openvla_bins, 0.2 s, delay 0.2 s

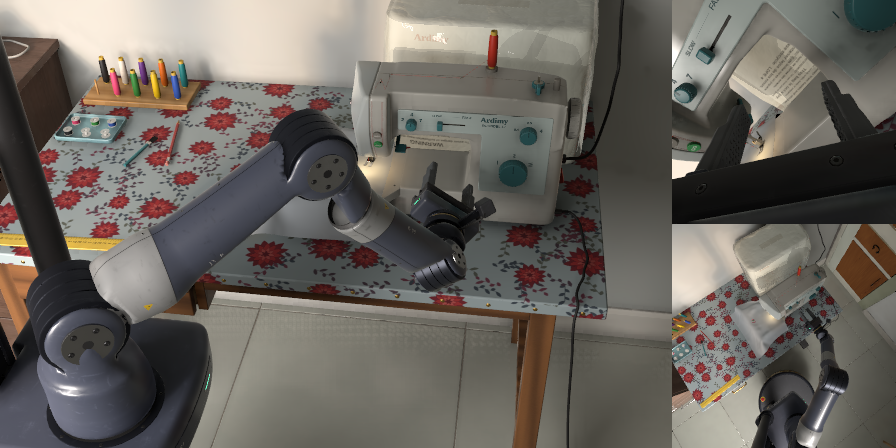R 200 -75 1548, 17 -62 76, 84 50 22, 66. Camera 1077, -5 -77 -63

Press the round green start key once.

100 119 134 123 147 107 154
